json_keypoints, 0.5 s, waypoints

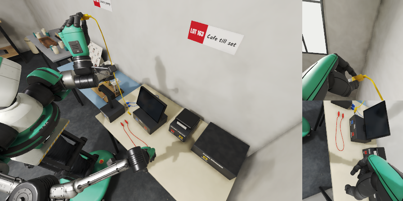R 620 -55 301, 27 -23 -93, -18 94 -29, 15, tips 15 25 124, 15 68 125, 6 44 75, -10 40 66, -22 39 60. L 325 231 802, -27 91 31, 5 34 -94, 1, tips 15 -35 124, 18 -57 125, 7 -45 63, -10 -43 56, -22 -42 51. Base. Camera 665 -247 963, -11 67 -74, 98 19 2
{"right": {"points": [587.6, -27.2, 413.0, 623.3, -71.8, 305.9, 616.9, -38.3, 295.8], "thumb": [15.0, 25.2, 124.5], "index": [15.1, 67.7, 125.0], "middle": [6.3, 43.6, 74.8], "ring": [-9.8, 40.1, 66.3], "little": [-21.5, 39.2, 60.1]}, "left": {"points": [357.5, 122.3, 764.2, 325.2, 234.9, 792.1, 324.3, 228.0, 811.5], "thumb": [15.2, -35.1, 123.6], "index": [17.5, -56.8, 124.9], "middle": [6.5, -44.9, 62.5], "ring": [-10.4, -42.8, 55.7], "little": [-22.0, -41.8, 50.8]}, "base": [0.0, 0.0, 0.000]}

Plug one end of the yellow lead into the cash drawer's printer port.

{"right": {"points": [587.2, -27.1, 412.0, 622.9, -71.7, 305.0, 616.5, -38.2, 294.8], "thumb": [14.8, 25.7, 124.7], "index": [14.4, 68.3, 125.3], "middle": [6.3, 43.6, 75.1], "ring": [-9.8, 40.9, 65.8], "little": [-21.1, 38.4, 59.5]}, "left": {"points": [354.3, 55.4, 748.7, 322.0, 166.1, 783.4, 321.1, 158.2, 801.8], "thumb": [19.1, -43.8, 120.8], "index": [17.0, -48.7, 121.7], "middle": [6.5, -44.2, 63.2], "ring": [-10.6, -42.4, 55.9], "little": [-21.3, -41.0, 51.5]}}
